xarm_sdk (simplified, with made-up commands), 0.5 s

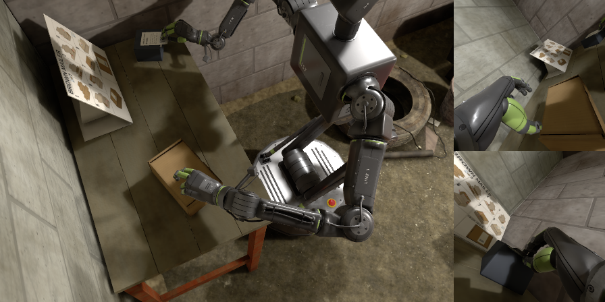R 452 -562 882, 79 -47 -39, 37 -14 92, 0, tips 15 39 124, 24 53 125, 7 51 126, -10 41 62, -21 39 57. L 572 162 970, 34 -42 -84, -54 65 -54, 70, tips 15 -4 124, 24 -89 126, 6 -89 125, -10 -40 66, -22 -39 60. Base. Camera 614 639 1995, -16 -46 -87, -93 37 -2
right.set_servo_cartesian([452.1, -561.6, 881.5, 113.1, 4.0, 60.8])
right.set_gripper_position(0)
right.move_thumb(15.4, 39.4, 124.2)
right.move_index(23.7, 52.7, 124.7)
right.move_middle(6.6, 51.3, 125.6)
right.move_ring(-9.7, 40.5, 62.2)
right.move_little(-21.0, 39.4, 56.7)
left.set_servo_cartesian([571.8, 161.6, 970.0, -147.5, 0.0, -140.6])
left.set_gripper_position(622)
left.move_thumb(14.8, -3.9, 124.1)
left.move_index(24.1, -89.1, 125.6)
left.move_middle(6.2, -89.2, 125.3)
left.move_ring(-10.1, -40.0, 65.9)
left.move_little(-21.7, -38.8, 59.6)
base.move(0.0, 0.0, 0.0)

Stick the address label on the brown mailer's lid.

right.set_servo_cartesian([440.2, -556.4, 892.5, 113.2, 3.9, 60.8])
right.move_thumb(16.2, 47.2, 121.5)
right.move_index(23.3, 50.4, 123.8)
right.move_middle(5.7, 46.8, 122.9)
right.move_ring(-9.7, 40.5, 58.2)
right.move_little(-21.2, 40.4, 53.3)
left.set_servo_cartesian([572.1, 161.3, 969.9, -147.6, 0.0, -140.6])
left.move_thumb(15.0, -3.8, 124.0)
left.move_index(23.8, -88.6, 125.6)
left.move_middle(6.2, -88.5, 125.6)
left.move_ring(-10.2, -39.7, 66.1)
left.move_little(-21.2, -38.8, 59.5)
